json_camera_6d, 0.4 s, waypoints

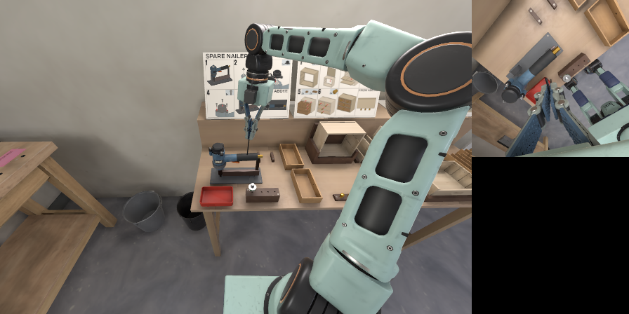R 52 -85 610, -5 77 63, 90 31 -31, 3. Base. Camera 1472, 0 -72 -70
{"arm": {"position": [0.052, -0.085, 0.610], "rotation": [0.434, -0.554, 0.710, 0.899, 0.312, -0.306], "gripper": 0.003}, "base": [0.000, 0.000, 0.000]}

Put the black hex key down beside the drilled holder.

{"arm": {"position": [0.168, 0.023, 0.625], "rotation": [0.663, -0.356, 0.659, 0.738, 0.463, -0.492], "gripper": 0.000}, "base": [0.000, 0.000, 0.000]}
